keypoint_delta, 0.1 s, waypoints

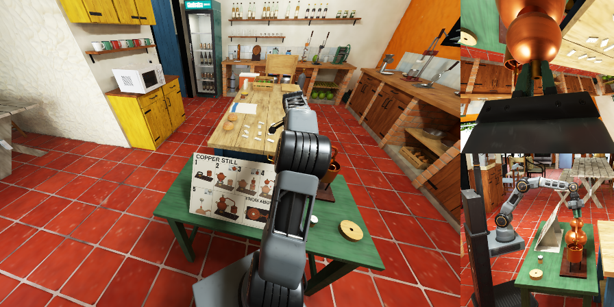R 304 388 606, 34 93 13, -36 0 93, 17. Base. Camera 1483, 0 63 78, 100 0 0

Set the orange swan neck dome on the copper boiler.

R500503500505501487495500513 B500500499
